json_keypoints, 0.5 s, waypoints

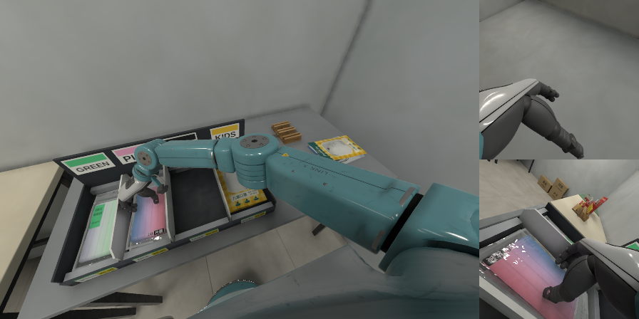R 472 188 55, 0 0 -100, 0 100 0, 52, tips 15 12 125, 21 80 125, 5 80 125. L 207 296 752, 83 -50 24, -45 -86 -24, 96, tips 15 12 123, 21 -106 124, 4 -106 125. Base. Head -20 48. Camera 130 -29 556, 63 -23 -74, -34 -94 0
{"right": {"points": [472.0, 188.7, 175.1, 472.4, 152.1, 55.2, 472.3, 224.6, 55.0], "thumb": [14.7, 12.5, 124.5], "index": [21.4, 80.3, 125.5], "middle": [4.6, 79.6, 125.0]}, "left": {"points": [107.3, 356.2, 723.3, 181.1, 246.2, 738.4, 233.0, 346.1, 766.5], "thumb": [15.1, 11.9, 123.1], "index": [21.2, -105.6, 124.3], "middle": [4.1, -106.2, 125.3]}, "base": [0.0, 0.0, 0.000], "head": [-0.349, 0.838]}

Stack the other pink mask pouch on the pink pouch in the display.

{"right": {"points": [470.3, 194.8, 234.9, 470.8, 155.7, 115.0, 470.4, 233.3, 114.8], "thumb": [14.8, 12.6, 124.6], "index": [21.4, 80.6, 125.5], "middle": [3.6, 90.6, 124.9]}, "left": {"points": [107.3, 358.2, 722.8, 181.1, 248.3, 738.0, 233.0, 348.2, 766.0]}, "base": [0.0, 0.2, 0.001], "head": [-0.347, 0.839]}
